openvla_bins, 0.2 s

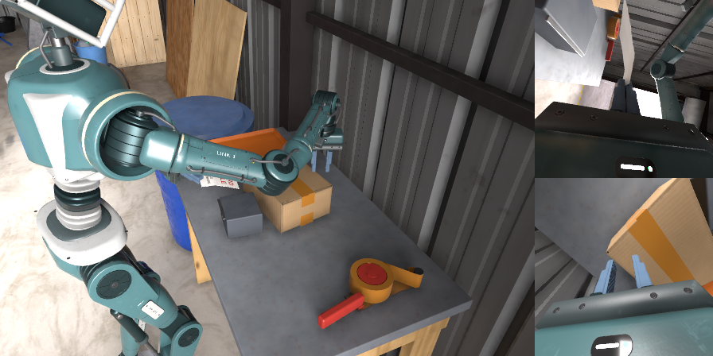R 159 -33 1201, 1 82 57, -100 -1 3, 30. L -197 1 1139, 80 44 -41, 10 -77 -63, 0. Base. Camera 1609, -1 -83 -56

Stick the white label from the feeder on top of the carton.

119 112 136 127 81 94 69 146 112 138 128 124 126 0 128 128 128
